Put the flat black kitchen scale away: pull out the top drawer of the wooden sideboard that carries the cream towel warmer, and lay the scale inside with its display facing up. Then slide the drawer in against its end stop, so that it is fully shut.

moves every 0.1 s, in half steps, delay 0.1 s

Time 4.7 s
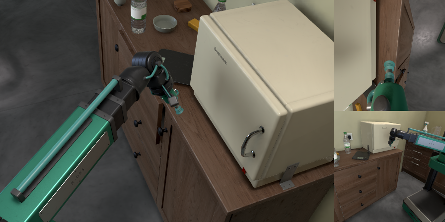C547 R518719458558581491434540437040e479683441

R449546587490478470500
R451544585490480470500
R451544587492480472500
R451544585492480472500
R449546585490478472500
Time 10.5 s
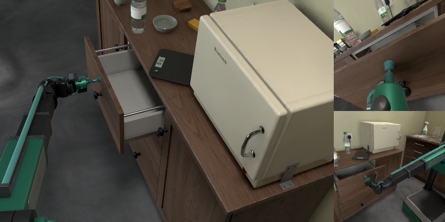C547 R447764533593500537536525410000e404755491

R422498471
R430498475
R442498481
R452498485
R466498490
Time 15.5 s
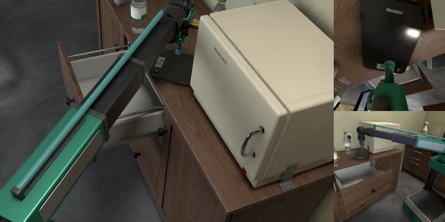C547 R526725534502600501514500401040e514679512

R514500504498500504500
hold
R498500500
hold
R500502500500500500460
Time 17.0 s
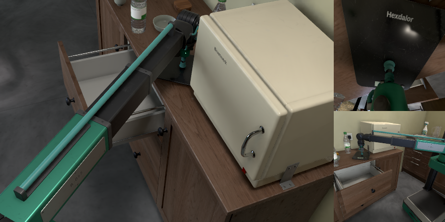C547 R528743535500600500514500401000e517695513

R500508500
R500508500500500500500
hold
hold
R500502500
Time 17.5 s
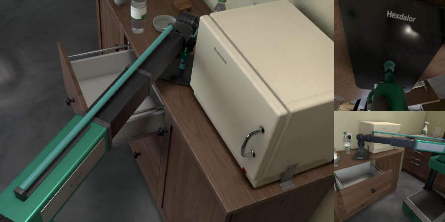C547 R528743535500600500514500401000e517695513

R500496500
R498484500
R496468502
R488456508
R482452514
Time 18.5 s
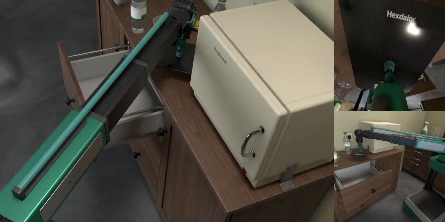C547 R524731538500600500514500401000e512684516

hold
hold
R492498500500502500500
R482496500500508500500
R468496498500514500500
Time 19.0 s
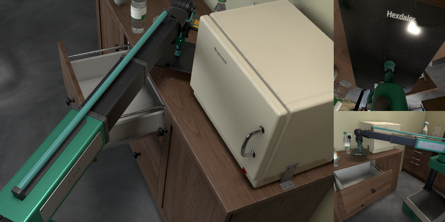C547 R522731539500600500511500401000e511684516

R454496495500520500500
R436498493500526500500
R424498493500532500500
R418496493500534500500
R416496493500536500500
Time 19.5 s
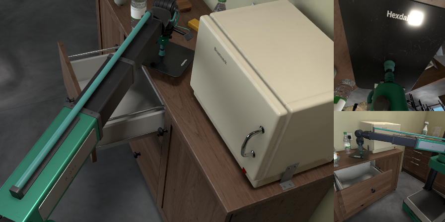C547 R504731537500600500485500401000e495684514

R416496493500536500500
R416496493500536500500
R414496493500536500500
R416498493500536500500
R416498493500536502500
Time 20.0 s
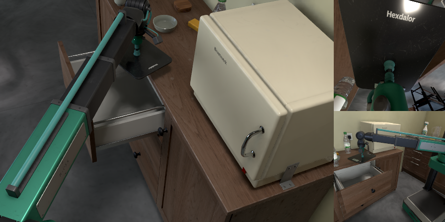C547 R481731535501600500453500412000e474684512

R422500493500534502500
R432512495500528500500
R444530495500522500500
R464554496500516500500
R480574498500510500500
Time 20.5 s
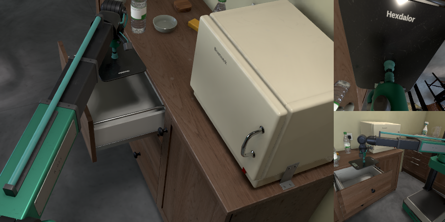C547 R465738534500600500433500426000e459690510

R492584500
R498584500
R502584498
R502584498
R500586500
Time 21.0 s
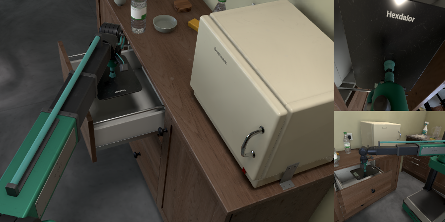C547 R464762534500600500431500427000e459712510

R500584500
R500586500
R500582500
R500576500
R500570498
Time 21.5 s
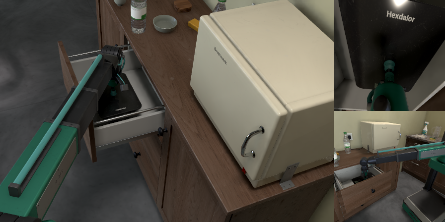C547 R464785534500600500431500427000e459732510

R500550498
R500534500
R500524500
R500520500
R500516500
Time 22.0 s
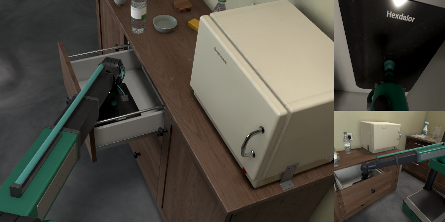C547 R464796534500600500431500427000e459742510

R500512500
R500506500
hold
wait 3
R500498500
R500502500
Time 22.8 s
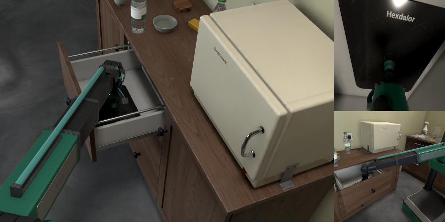C547 R464798534500600500431500427000e459744511

R500504500
R500502500
hold
hold
R500500500500500500530
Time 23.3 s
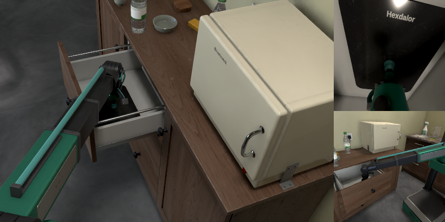C547 R464799534500600500431500427000e459744511

R500496500
R500492500
R500486500
R500482498
R500478498
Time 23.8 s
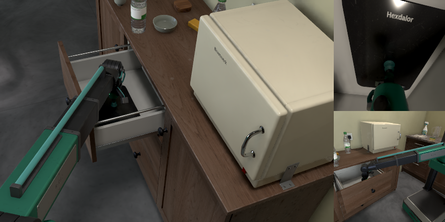C547 R464796534500600500431500427040e459742510

R500462500
R500442500
R498422500502500498500
R498408498502500496500
R496398498504500490500
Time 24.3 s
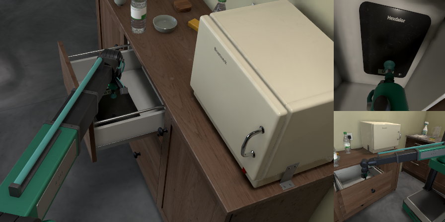C547 R463779534502600501431502427040e458727509

R492394498508500482500
R486396494510500474500
R482400492512500470500
R476412492514500468500
R468424490516500466500
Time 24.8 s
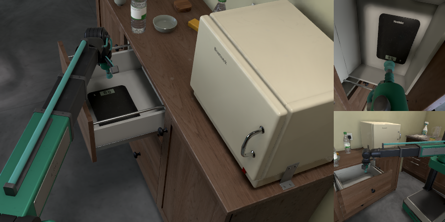C547 R459752532525596510434524429040e444705503

R462442488516500466500
R458458487514500466500
R448472485514500466500
R444484483516500468500
R436496481516500466500
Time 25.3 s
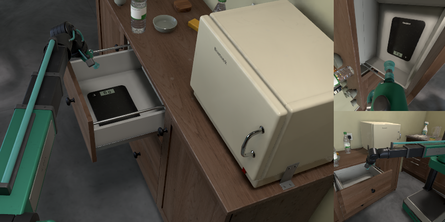C547 R447742529553582522447553434040e421702493

R434504479514500466500
R432506481514500466500
R434506481514500466500
R432506479514500466500
R434506479514500466500
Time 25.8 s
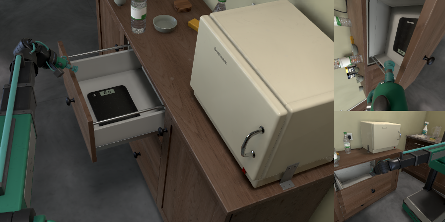C547 R429743523576557531467575442040e397713484

R442512483516500466500
R452520487516500466500
R468530492514500468500
R482542496514500468500
R498554502514500468500
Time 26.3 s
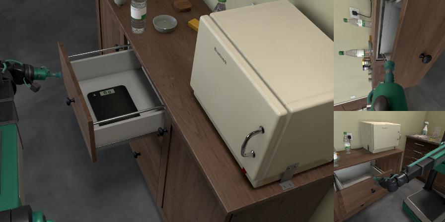C547 R417750520589526537494588453040e381731479

R512558506512500470500
R516554506512500474500
R514544506510500478500
R510532504506500486500
R506518502504502492500
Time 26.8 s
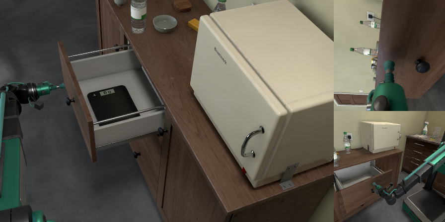C547 R420763522592502539514591462040e383753480

R504508500
hold
R500500500
hold
R500500502
R506500504
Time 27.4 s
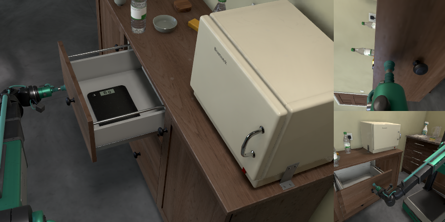C547 R421763522593500538515592463040e383754481

R512500506
R520500508
R528500512
R534500514
R534500514
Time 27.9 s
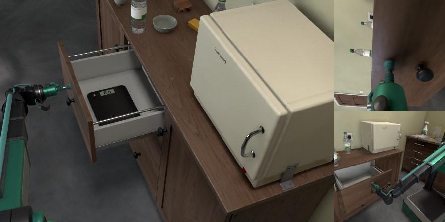C547 R427764524593500538515591463040e388754483

R538498516
R548498519
R564498527
R572500531
R582500535
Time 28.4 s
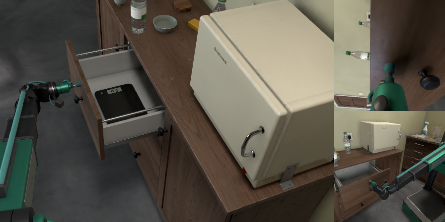C547 R440764530593500538515591463040e399755488

R584500537
R584500537
R584500537
R584500537
R586500537
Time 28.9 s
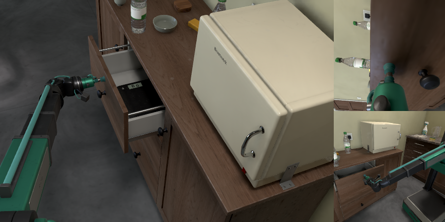C547 R462764539593500538515591463040e418755497

R588500537
R584500535
R580500533
R576500531
R564500527
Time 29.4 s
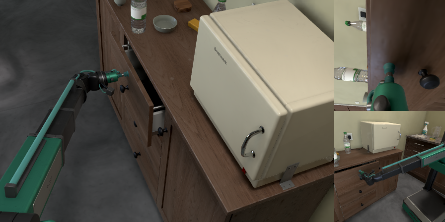C547 R483764547593500538515591463040e436755505

R552500521
R540500518
R530500514
R524500512
R522500510
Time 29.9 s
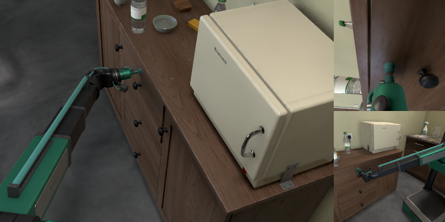C547 R492764551593500538515591463040e445755510

R520500510
R516500508
R516500508
R514500508500500500500
R516500508
hold
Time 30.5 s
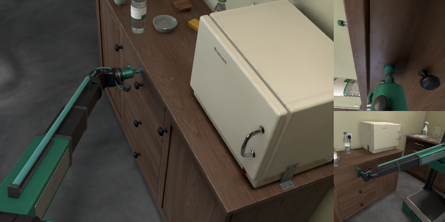C547 R493764552592500539516591463040e446756510

R514500506
R510500504
R500500500
R482500492
R458500483
R440498475
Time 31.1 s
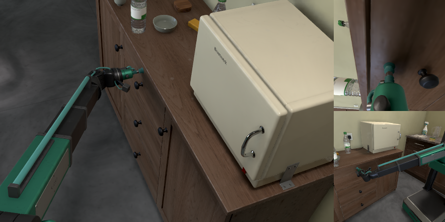C547 R491764550593500538515591463040e443755508

R426498471
R430500473
R444500479
R462500484
R480500490
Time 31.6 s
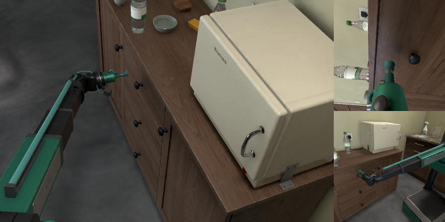C547 R474763544592500538515591463040e428755502

hold
hold
hold
R502500500
hold
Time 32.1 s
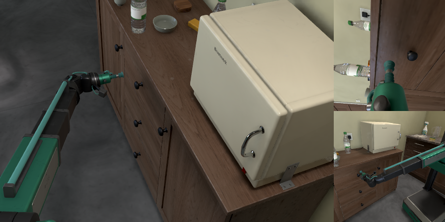C547 R472763543592500538515591463040e427755501

hold
hold
hold
hold
hold
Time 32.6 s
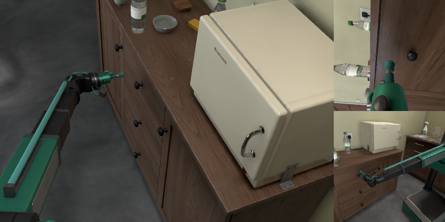C547 R472763543592500538515591463040e427755501

done
